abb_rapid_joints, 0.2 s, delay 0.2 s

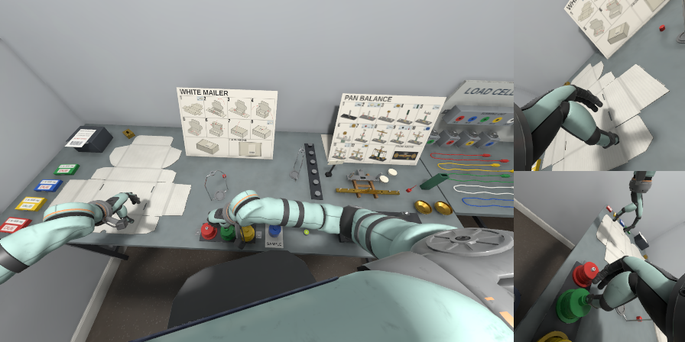R joints 28 22 -60 115 47 -82 39, 301 45 73, 0 0 -100, 49 87 0, 20, tips 13 23 104, 18 56 106, 3 56 105. L joints 19 74 -43 119 47 -58 72, 409 317 103, 0 0 -100, -100 10 0, 53, tips 12 -6 105, 18 -72 105, 3 -72 105. Torso joints 318. Base. Head -14 52. Camera 90 -18 657, 56 -15 -82, -24 -97 1
T_ROB_R: MoveAbsJ [28.2,21.7,-59.9,114.9,47.1,-81.5,38.6], vmax, fine, tool0;
T_ROB_R: g_MoveTo 19.8;
T_ROB_R: Set_thumb [12.5,23.4,104.4];
T_ROB_R: Set_index [18.2,55.9,105.7];
T_ROB_R: Set_middle [3.3,55.8,105.5];
T_ROB_L: MoveAbsJ [19.2,74.0,-43.1,119.4,47.1,-57.9,71.7], vmax, fine, tool0;
T_ROB_L: g_MoveTo 53.1;
T_ROB_L: Set_thumb [12.3,-6.3,104.8];
T_ROB_L: Set_index [17.6,-72.1,105.3];
T_ROB_L: Set_middle [3.3,-72.1,105.3];
Set_torso [317.6];
Set_base [0.0,0.0,0.0];
Set_head [-14.2,51.6];

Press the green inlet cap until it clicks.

T_ROB_R: MoveAbsJ [27.3,21.7,-60.6,113.0,45.2,-78.5,36.9], vmax, fine, tool0;
T_ROB_R: g_MoveTo 20.3;
T_ROB_R: Set_thumb [13.3,22.7,104.4];
T_ROB_R: Set_index [18.1,56.5,105.7];
T_ROB_R: Set_middle [3.3,56.1,105.4];
T_ROB_L: MoveAbsJ [19.4,74.0,-43.1,119.3,47.4,-57.8,71.5], vmax, fine, tool0;
T_ROB_L: g_MoveTo 53.4;
T_ROB_L: Set_thumb [12.2,-6.4,104.9];
T_ROB_L: Set_index [18.1,-72.2,106.0];
T_ROB_L: Set_middle [3.1,-72.5,105.5];
Set_base [0.1,0.2,0.0];
Set_head [-14.0,51.6];
